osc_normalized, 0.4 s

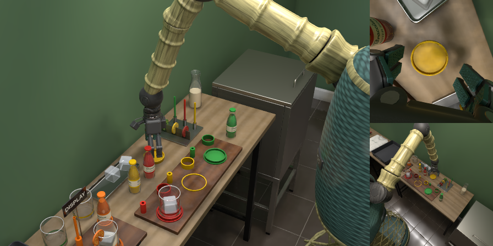R 708 -432 890, 0 0 -100, 26 -97 0, 102. Base. Camera 463 911 1946, 8 -82 -57, -100 -9 0

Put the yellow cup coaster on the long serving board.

[-0.004, -0.001, -0.037, 0.000, 0.000, 0.000, -0.82, 0.000, 0.000, 0.000]
